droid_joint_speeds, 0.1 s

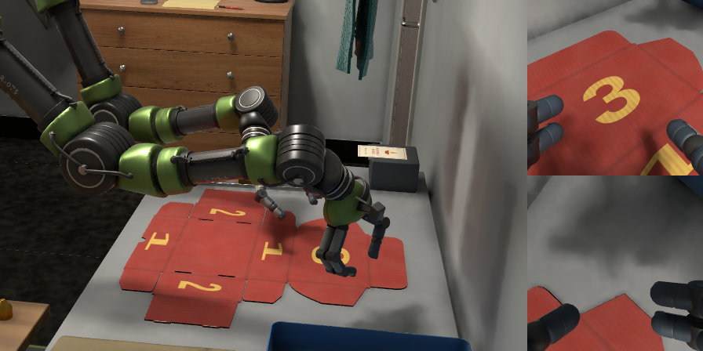R joints 8 41 64 34 -67 117, 801 -262 867, 28 -6 -96, -66 -74 -15, 47, tips 0 -33 129, 12 32 131, -12 32 131. L joints -12 19 90 55 -83 46, 672 -35 868, 67 -46 -58, -62 -78 -10, 79, tips 0 48 145, 12 -47 147, -12 -47 147. Torso joints 538. Camera 769 -1384 1486, -11 92 -38, 99 14 3

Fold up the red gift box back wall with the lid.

[-0.04, 0.04, -0.47, 0.11, 0.37, -0.25, 0.62, 0.000, 0.000, 0.000, 0.000, 0.000, 0.000, 0.000, 0.000, 0.000, 0.05, 0.22, -0.90, 0.30, 0.55, -0.82, 0.38, 0.000, 0.000, 0.000, 0.000, 0.000, 0.000, 0.000, 0.000, 0.000, 0.000]
